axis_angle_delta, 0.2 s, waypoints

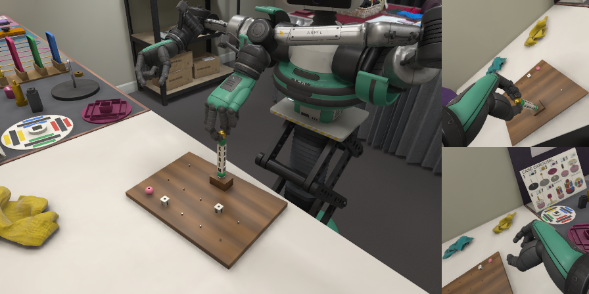R 492 -227 216, 54 61 -57, 75 -66 1, 18, tips 15 24 124, 15 70 125, 7 43 75, -10 40 66, -21 39 60. L 490 28 169, 0 0 -100, -100 4 0, 13, tips 14 -32 124, 23 -59 125, 6 -61 125, -9 -41 57, -21 -40 52. Camera 932 464 557, -58 -58 -57, -70 71 0

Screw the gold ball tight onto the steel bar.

right position: 0.0 0.0 0.0; rotation: -0.32 0.51 -0.80 0.5; gripper: 1.8; thumb: 0.0 0.0 0.0; index: 0.0 0.0 0.0; middle: 0.0 0.0 0.0; ring: 0.0 0.0 0.0; little: 0.1 0.0 0.0
left position: 0.1 0.1 -0.1; rotation: 0.00 0.00 -1.00 26.0; gripper: 0.1; thumb: 0.2 -1.4 -0.4; index: -0.1 0.7 -0.2; middle: 0.0 0.5 -0.2; ring: 0.0 0.0 -0.1; little: 0.0 -0.1 -0.1
